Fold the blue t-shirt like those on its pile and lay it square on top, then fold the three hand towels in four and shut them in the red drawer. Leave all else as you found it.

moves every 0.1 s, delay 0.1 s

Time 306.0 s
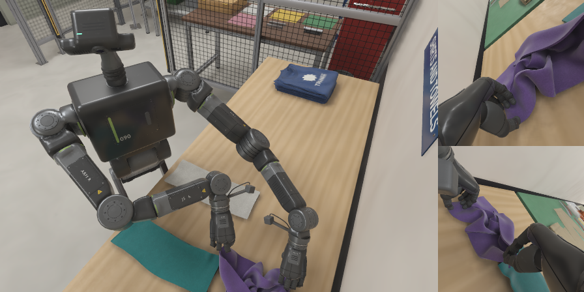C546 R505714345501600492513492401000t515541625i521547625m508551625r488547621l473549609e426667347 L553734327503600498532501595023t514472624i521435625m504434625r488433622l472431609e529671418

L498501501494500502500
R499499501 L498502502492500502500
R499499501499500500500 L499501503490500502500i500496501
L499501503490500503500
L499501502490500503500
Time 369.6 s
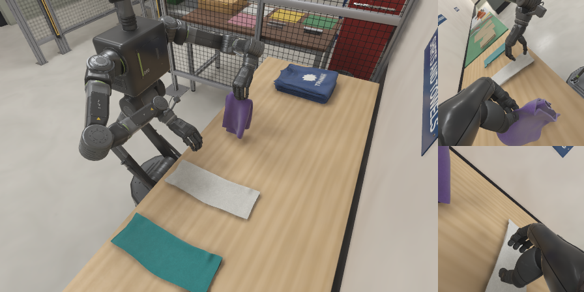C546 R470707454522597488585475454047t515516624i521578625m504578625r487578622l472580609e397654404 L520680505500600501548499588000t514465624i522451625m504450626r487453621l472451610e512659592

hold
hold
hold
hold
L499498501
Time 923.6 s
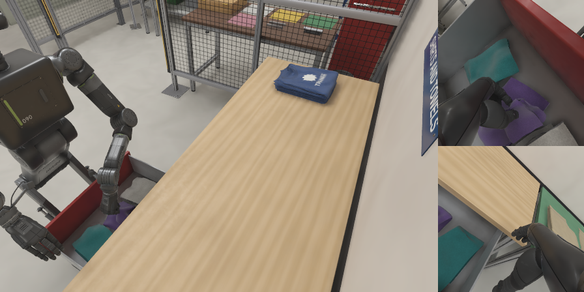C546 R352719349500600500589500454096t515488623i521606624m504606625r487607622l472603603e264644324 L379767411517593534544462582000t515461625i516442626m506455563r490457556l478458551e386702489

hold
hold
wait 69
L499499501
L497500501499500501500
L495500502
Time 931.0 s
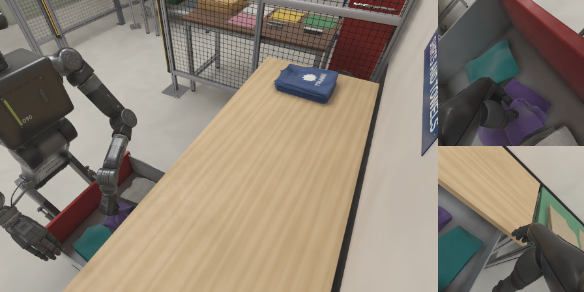C546 R352719349500600500589500454096t515488623i521606624m504606625r487607622l472603603e264644324 L379768410517593533544463582000t515461625i516442626m506455563r490457556l478458551e385703489

L494500502498500501500
L493500502
L494500501498500501500
L495499501
L496500501e502500502
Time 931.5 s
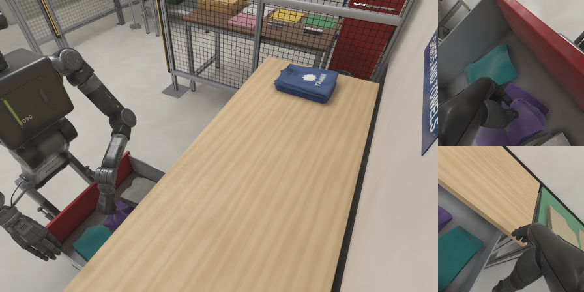C546 R352719349500600500589500454096t515488623i521606624m504606625r487607622l472603603e264644324 L376768410516594530545466583000t515461625i516442626m506455563r490457556l478458551e384704491

L497500501499500500500
hold
hold
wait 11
Lt506458474i509541475
L501499501499500501500t504473487i506529486m500500502r500501502l501501501
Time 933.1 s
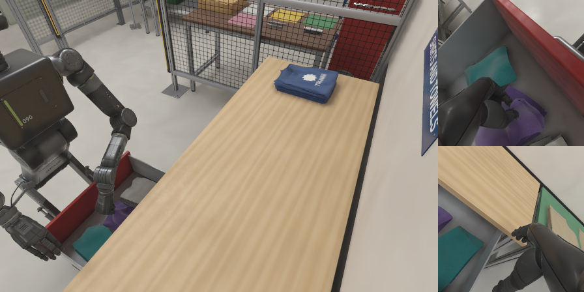C546 R352719349500600500589500454096t515488623i521606624m504606625r487607622l472603603e264644324 L374768410516595529545467583000t515461625i516442626m506455563r490457556l478458551e384704492

Lt501507499i501497499m500501503r500504504l501502505
L500499501499500501500t500532500i499473500m500501509r500502508l500501505
L500498500498500501500t500534499i499468499m500501508r500501507l500501504
Lt500530499i499471499
L500499500499500501500t500511499i500490499m500500504r500500502l500500502
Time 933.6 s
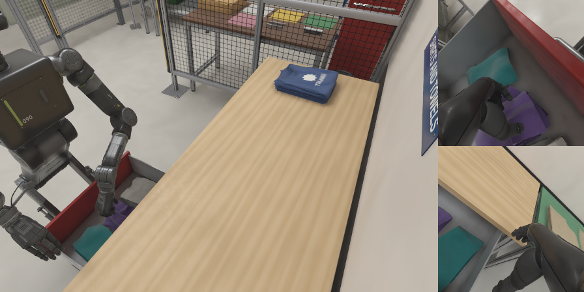C546 R352719349500600500589500454096t515488623i521606624m504606625r487607622l472603603e264644324 L374767410514595526545470584039t515490625i515415626m506456572r490460564l478460557e385704493

L500499500498500501500t500501500i500499500m500500502r500500502l500500502
L501499501498500501500i500503500r500500501
L501499501498500501500
L500498500i500501500
L500498500499500501500l501501501
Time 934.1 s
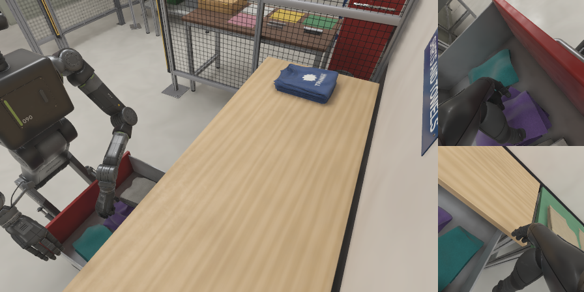C546 R352719349500600500589500454096t515488623i521606624m504606625r487607622l472603603e264644324 L374767410513596523546473585046t515495624i515412625m506456574r490460566l478460559e385704494

L500498500498500501500
L500499501498500501500
L500499501498500501500
hold
L501499500499500501500
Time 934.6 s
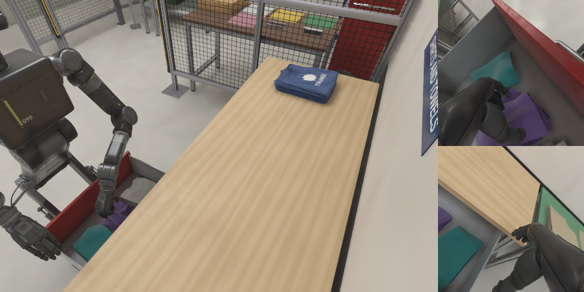C546 R352719349500600500589500454096t515488623i521606624m504606625r487607622l472603603e264644324 L374767410511597521546477586046t515495624i515412625m506456574r490460566l479461560e384704496

L501499500499500501500
L500499500498500501500
hold
L500499501
L501499501
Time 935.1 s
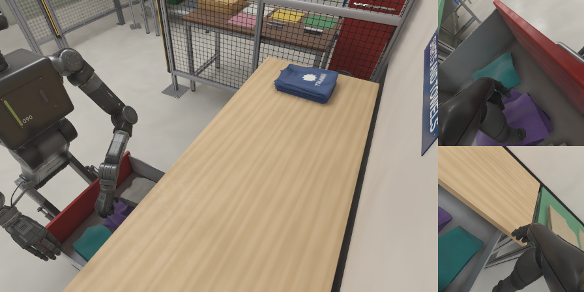C546 R352719349500600500589500454096t515488623i521606624m504606625r487607622l472603603e264644324 L374767410510598519546479586046t515495624i515412625m506456574r490460566l479461560e384704497

hold
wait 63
L501490501498500501500
L502480502496500502500
L503475502496500502500
L503475503496499502500
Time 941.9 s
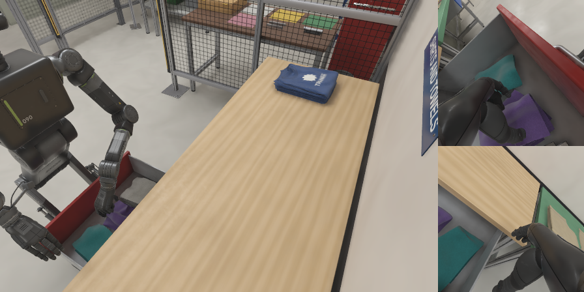C546 R352719349500600500589500454096t515488623i521606624m504606625r487607622l472603603e264644324 L374763410509598516546482587046t515495624i515412625m506456574r490460566l479461560e385704499

L505475504496497502500
L506475505497496502500
L508475507498495502500
L510475508497495501500e508493513
L513476511497495501500
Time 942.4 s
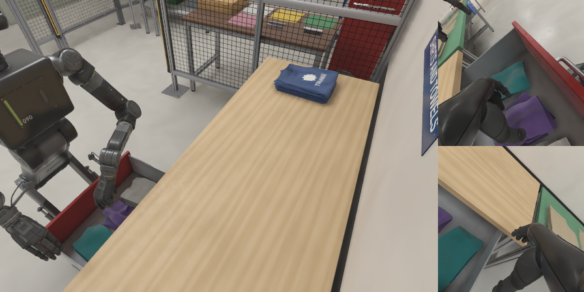C546 R352719349500600500589500454096t515488623i521606624m504606625r487607622l472603603e264644324 L376749412505599510542489590046t515495624i515412625m506456574r490460566l479461560e388702505

L515475513497494501500
L516476515498494502500
L517478516498495501500
L520480517498495501500
L521481519497495501500
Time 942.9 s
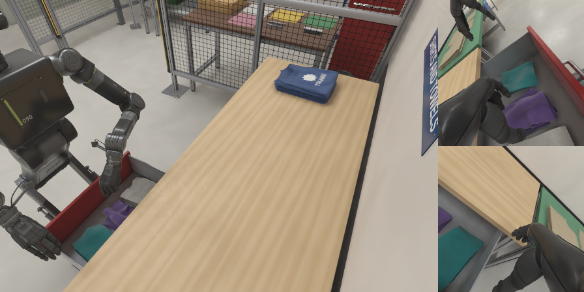C546 R352719349500600500589500454096t515488623i521606624m504606625r487607622l472603603e264644324 L384737418502600505533494594046t515495624i515412625m506456574r490460566l479461560e392698514

L521483519497495501500
L521485519498495501500
L520487519499496501500
L518489518498497501500e505486520
L512494511499498501500
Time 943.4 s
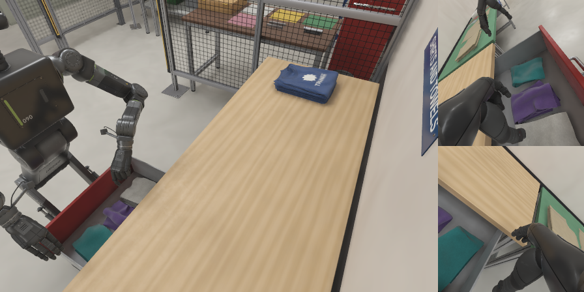C546 R352719349500600500589500454096t515488623i521606624m504606625r487607622l472603603e264644324 L395728428501600501524499597046t515495624i515412625m506456574r490460566l479461560e394692526

hold
L501499500
hold
hold
hold
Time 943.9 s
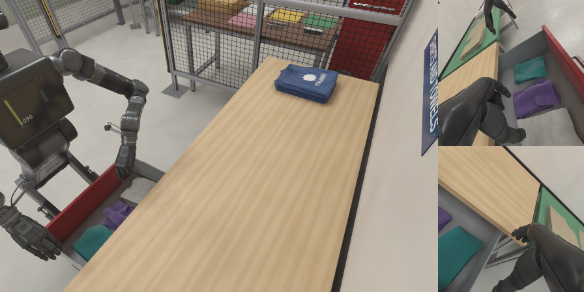C546 R352719349500600500589500454096t515488623i521606624m504606625r487607622l472603603e264644324 L398726430500600500523500597046t515495624i515412625m506456574r490460566l479461560e395689529

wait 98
B499500500
B493500500
B481500500
B468500500
B456500501
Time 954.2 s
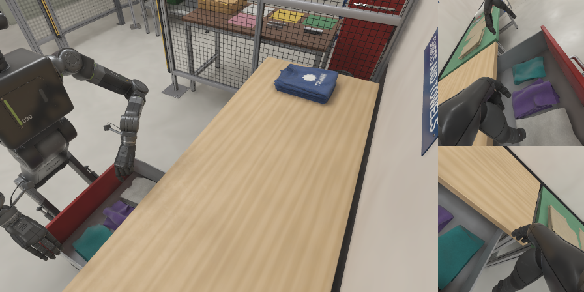C546 R350719350499600500589501454096t515488623i521606624m504606625r487607622l472603603e261644326 L396727431499600500523500597046t515495624i515412625m506456574r490460566l479461560e392689531

B448500501
B445500501
B446500500
B450500500
B458500500
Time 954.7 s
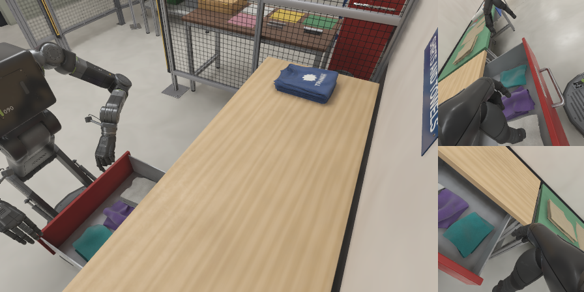C546 R325719363500600500589500454096t515488623i521606624m504606625r487607622l472603603e238644338 L371726445500600500522500597046t515495624i515412625m506456574r490460566l479461560e368689543

B468500500
B481500500
hold
hold
hold
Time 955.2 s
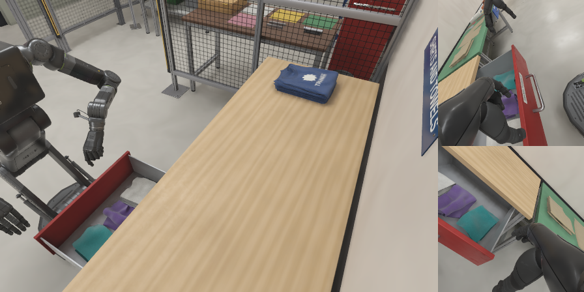C546 R312719370500600500589500454096t515488623i521606624m504606625r487607622l472603603e225645345 L358726452500600500522500597046t515495624i515412625m506456574r490460566l479461560e355689550

hold
hold
hold
hold
hold
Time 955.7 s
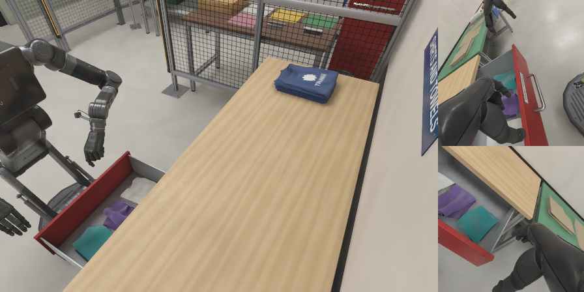C546 R312719370500600500589500454096t515488623i521606624m504606625r487607622l472603603e225644345 L358726452500600500522500597046t515495624i515412625m506456574r490460566l479461560e356689550

hold
hold
hold
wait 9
R500500502
R496505506498500497500
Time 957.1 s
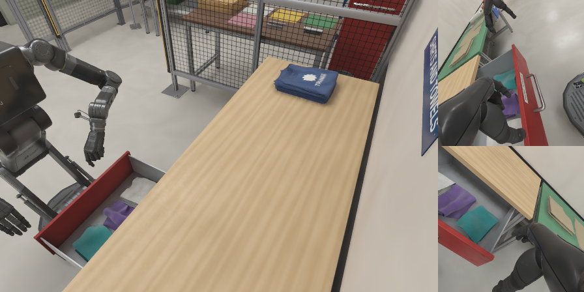C546 R313719370500600500589500454096t515488623i521606624m504606625r487607622l472603603e225644345 L358726452500600500522500597046t515495624i515412625m506456574r490460566l479461560e356689550

R491511512497500495500
R489514516497500493500
R489515517496501492500
R489516518496501492500
R490518518496500492500
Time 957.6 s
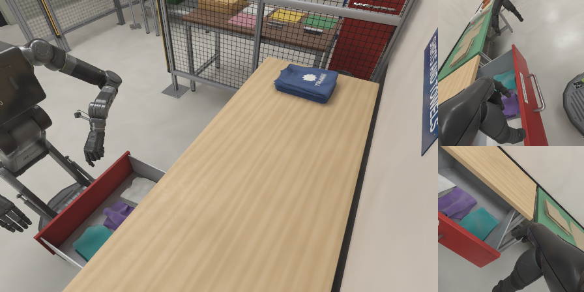C546 R308725375510599495588489454096t515488623i521606624m504606625r487607622l472603603e224647346 L358726452500600500522500597046t515495624i515412625m506456574r490460566l479461560e356689550

R492519518495500492500
R493520518495500491500
R495521517495500491500
R497521516495500491500
R501522515495501491500
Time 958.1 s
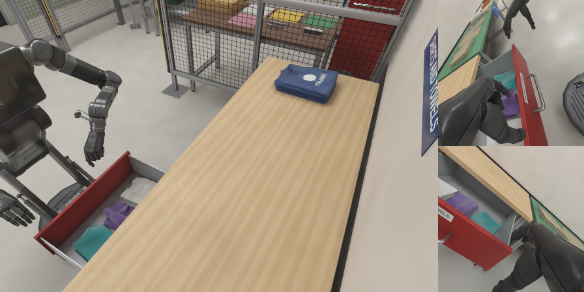C546 R304735384525596486585471455096t515488623i521606624m504606625r487607622l472603603e225660349 L358726452500600500522500597046t515495624i515412625m506456574r490460566l479461560e356689550

R503523515496500491500
R505524515496500492500e510531513
R506524515496500493500
R507524515496500493500
R506525514496500494500
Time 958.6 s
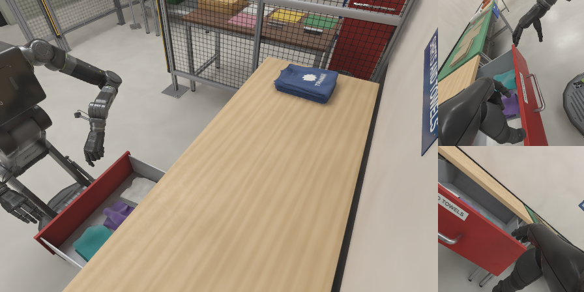C546 R307747392540589479579455458096t515488623i521606624m504606625r487607622l472603603e229677356 L358726452500600500522500597046t515495624i515412625m506456574r490460566l479461560e356689550

R506525514496500494500
R506524513497500494500
R505524512497500494500
R505523510497500494500
R505522508497500495500e511517517
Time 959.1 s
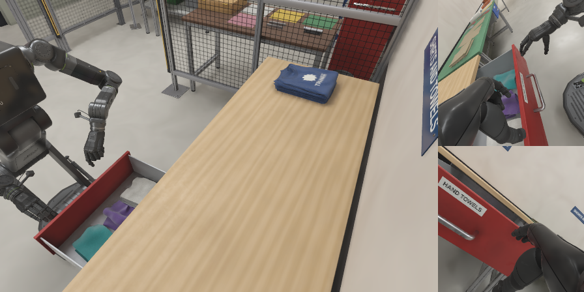C546 R310760399550582473572443461096t515488623i521606624m504606625r487607622l472603603e233691366 L358726452500600500522500597046t515495624i515412625m506456574r490460566l479461560e356689550

R506520505498500496500
R509519503498500497500
R508517502499500498500
R505510500
hold
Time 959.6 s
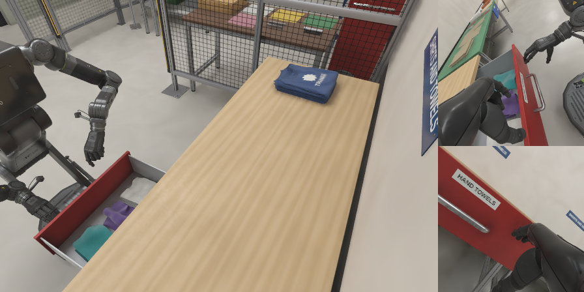C546 R314771402556577470568436464096t515488623i521606624m504606625r487607622l472603603e238699375 L358726452500600500522500597046t515495624i515412625m506456574r490460566l479461560e356689550

R500499500500500500500
R500499500
hold
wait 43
R505499497
R510499495
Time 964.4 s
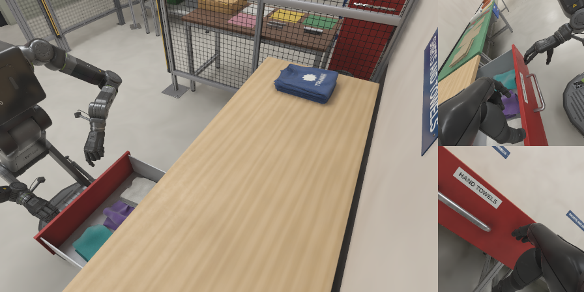C546 R314772401557577470568436464096t515488623i521606624m504606625r487607622l472603603e239699375 L358726452500600500522500597046t515495624i515412625m506456574r490460566l479461560e356689550

R513500493
R513500493
R514499493
R516499491
R517500491m500502500
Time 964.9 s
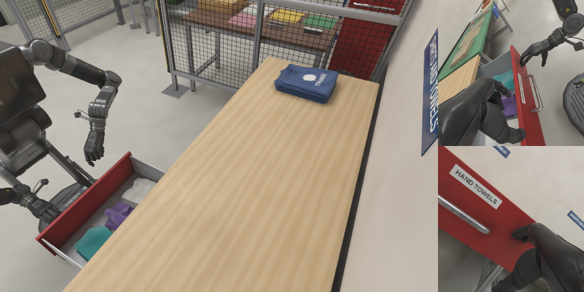C546 R320772398557577470568436464096t515488623i521605624m504605625r487607622l472603603e241699375 L358726452500600500522500597046t515495624i515412625m506456574r490460566l479461560e356689550

R517500491i501501500
R518499491i501501500e511500496
R518499490e512499496
R518499490m499503499
R518499490i500502499
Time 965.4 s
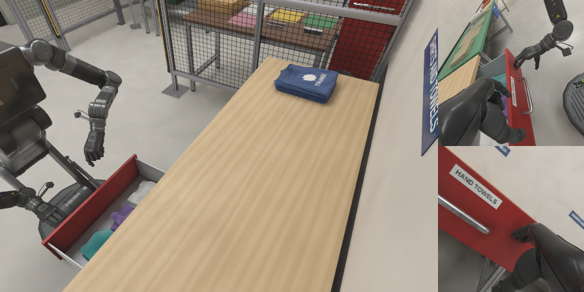C546 R328772394557577470568436464096t515488623i521605625m504605626r487607622l472603603e246699373 L358726452500600500522500597046t515495624i515412625m506456574r490460566l479461560e356689550

R519499490r500500499
R519499490m500504499
R519500490m500504500
R519499490
R519499490
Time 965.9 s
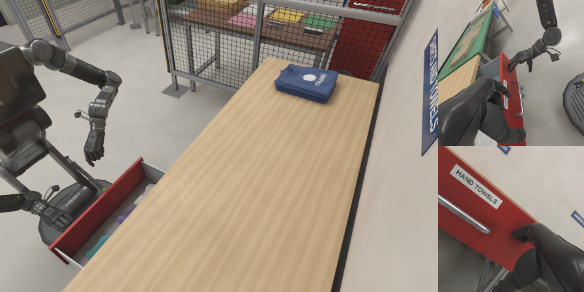C546 R337772389557577470568436464096t515488623i521606624m503606625r487607621l472603603e250699373 L358726452500600500522500597046t515495624i515412625m506456574r490460566l479461560e356689550

R519499490
R520499490i501501499m501504499
R520499490i501500499e514499499
R520499490500500500500i500498500e515499499
R519499490i500495502
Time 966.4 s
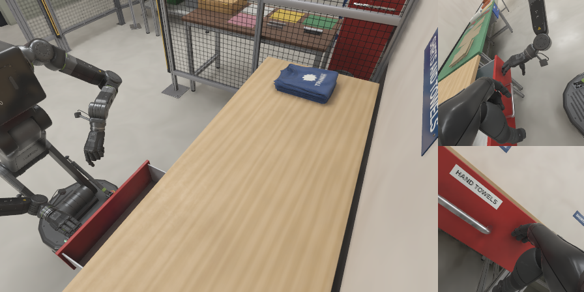C546 R347772384557577470567436464096t515488623i522606623m503605625r487607621l472603603e255699373 L358726452500600500522500597046t515495624i515412625m506456574r490460566l479461560e356689550

R519499490i499497502
R519499490i500501501m501505500
R519499490
R519499491i500502499m501505500
R519499491
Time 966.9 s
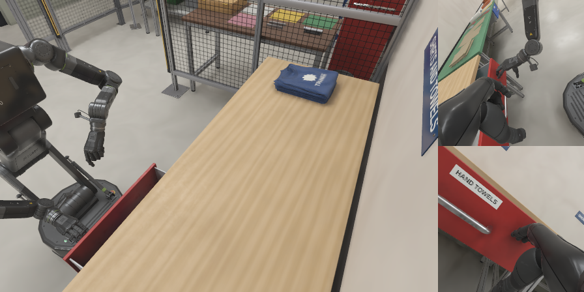C546 R356772379557576470567436464096t515488623i521604625m504605626r487607621l472603603e261698373 L358726452500600500522500597046t515495624i515412625m506456574r490460566l479461560e356689550

R519499491
R518499491m501505499
R517499491
R517499491
R517499492m501505499
